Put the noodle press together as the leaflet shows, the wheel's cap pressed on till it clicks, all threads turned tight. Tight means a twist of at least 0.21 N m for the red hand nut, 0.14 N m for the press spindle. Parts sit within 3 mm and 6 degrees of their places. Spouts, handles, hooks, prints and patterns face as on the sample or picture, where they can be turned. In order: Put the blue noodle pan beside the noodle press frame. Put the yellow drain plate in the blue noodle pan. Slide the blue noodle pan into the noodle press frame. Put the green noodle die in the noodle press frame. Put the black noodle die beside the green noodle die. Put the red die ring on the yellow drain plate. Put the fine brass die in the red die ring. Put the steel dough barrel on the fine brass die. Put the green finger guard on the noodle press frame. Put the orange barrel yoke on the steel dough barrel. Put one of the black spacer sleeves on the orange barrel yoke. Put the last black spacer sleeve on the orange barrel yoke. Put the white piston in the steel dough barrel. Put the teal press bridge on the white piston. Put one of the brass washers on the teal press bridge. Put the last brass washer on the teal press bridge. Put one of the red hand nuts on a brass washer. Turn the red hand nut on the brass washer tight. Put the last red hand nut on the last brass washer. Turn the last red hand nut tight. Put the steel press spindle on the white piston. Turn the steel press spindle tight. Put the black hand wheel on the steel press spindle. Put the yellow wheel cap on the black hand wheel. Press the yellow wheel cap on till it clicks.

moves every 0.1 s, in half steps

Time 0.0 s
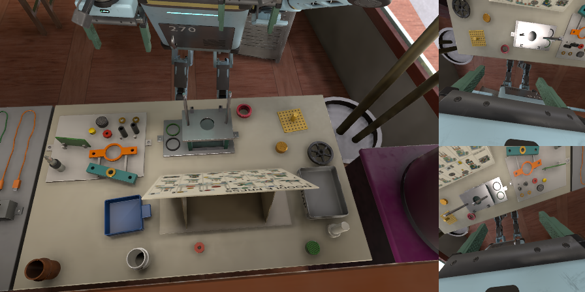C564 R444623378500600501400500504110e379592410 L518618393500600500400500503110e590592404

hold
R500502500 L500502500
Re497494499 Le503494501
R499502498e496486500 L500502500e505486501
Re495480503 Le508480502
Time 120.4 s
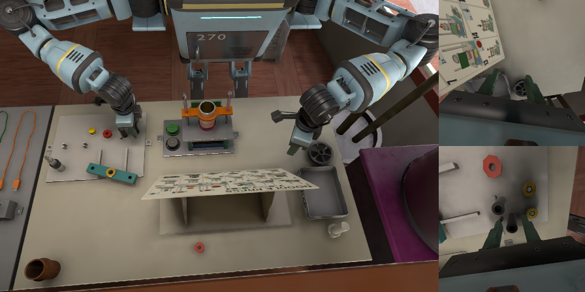C564 R430712373500600501492499600041e368632410 L562684345500600499535501594054e627616385

hold
R500500500
hold
hold
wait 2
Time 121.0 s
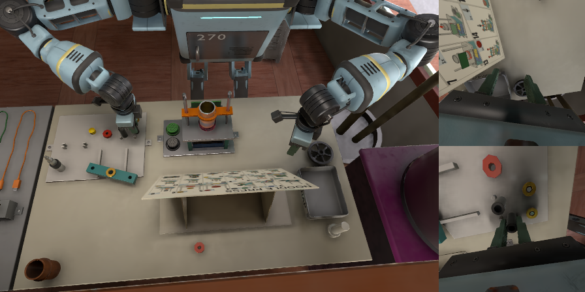C564 R430712373500600501492499600020e368632410 L562684345500600499535501594054e627616385

hold
R500496500
R500490500
R500480500
R502472499
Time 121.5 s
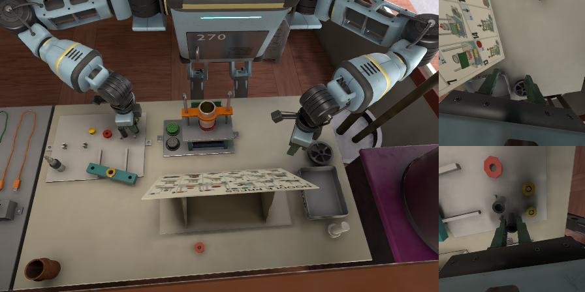C564 R430710373500600501492499600020e368632411 L562684345500600499535501594054e627616385

R514458492
R529444483e510478469
R548436475e523470443
R563432468e531468429
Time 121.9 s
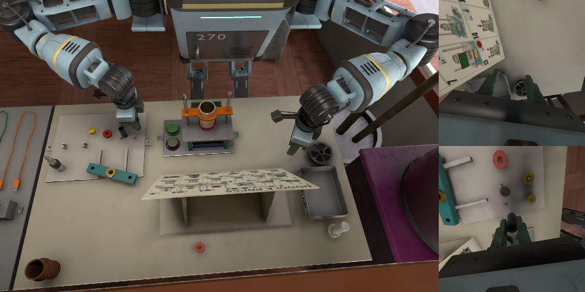C564 R436698370500600501492499600020e370628405 L562684345500600499535501594054e627616385

R569430467e541464423 Le503504501
R570430469
R572432472
R572432472
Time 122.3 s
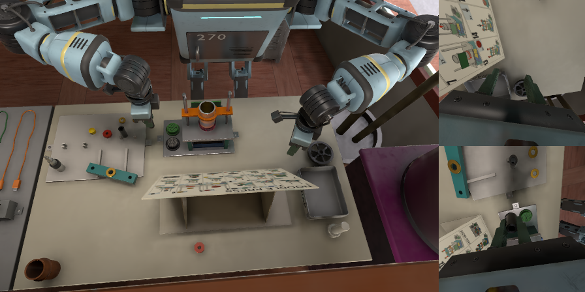C564 R452682363499600501492499600020e380619389 L562684345500600499535501594054e627617385

R574434476
R575434478e563452445 Le500498500
R577434481e564452451
R578434487e569456455
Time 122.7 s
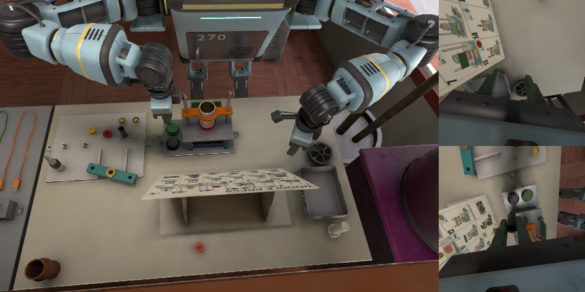C564 R468668358499600501492499600020e394610376 L562684345500600499535500594054e627617385

R578436492e570456462
R581436497e572454468
R582440506e575456473
R582444515e575460478
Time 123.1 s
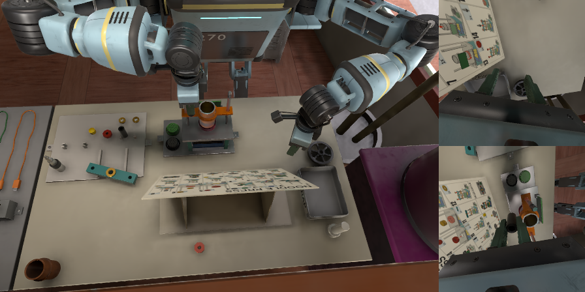C564 R486654358499600501492499600020e410600369 L562685345500600500535500594054e627617385

R585448527e578460483
R582458538e576462488
R575472546e571470491
R566484550e562474496
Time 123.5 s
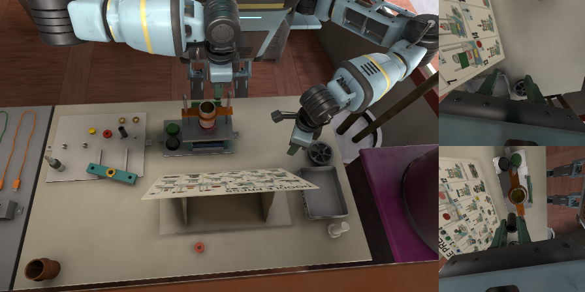C564 R504644365499600501492499600020e428591366 L562684345500600499535501594054e627616385

R544498537
R525506523
R510508510
R505510504
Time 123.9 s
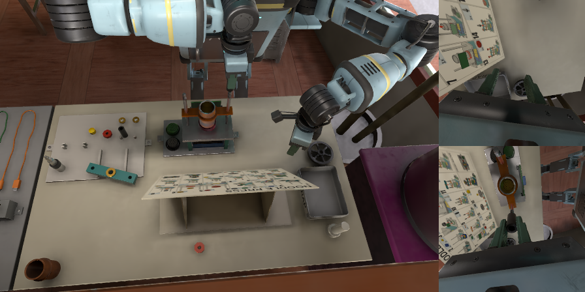C564 R511645371500600500492499600019e434590366 L562684345500600499535501594054e627617385

hold
R500504500
hold
hold
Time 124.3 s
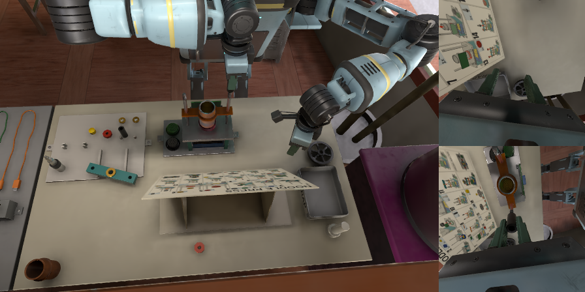C564 R511646371500600501492499600019e435590365 L562684345500600499535501594054e627617385

hold
hold
R500504500
R500508500
R500510500
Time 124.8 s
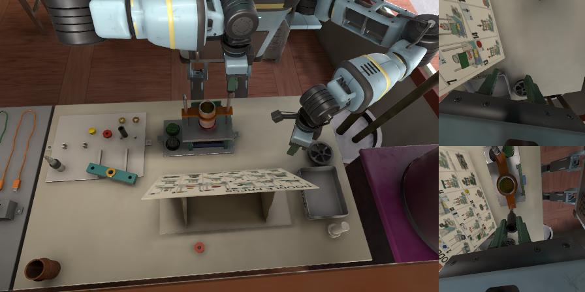C564 R511647371500600501492499600019e435590365 L562684345500600499535501594054e627617385

R500512500
R500512500
R500510500
R500510500
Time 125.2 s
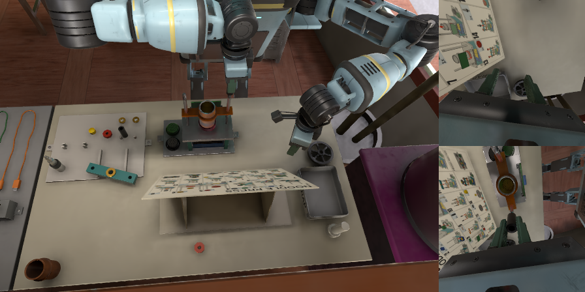C564 R511649371500600501492499600019e435591364 L562684345500600499535501594054e627617385

R500512500
R500512500
R500510500
R500510500
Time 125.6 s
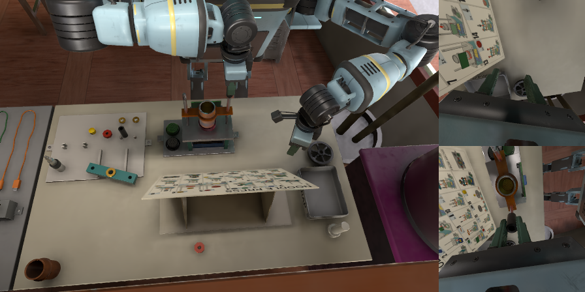C564 R511652371500600501492499600019e435593364 L562684345500600499535501594054e627617385

R500512500
R500512500
R500512500
R500512500
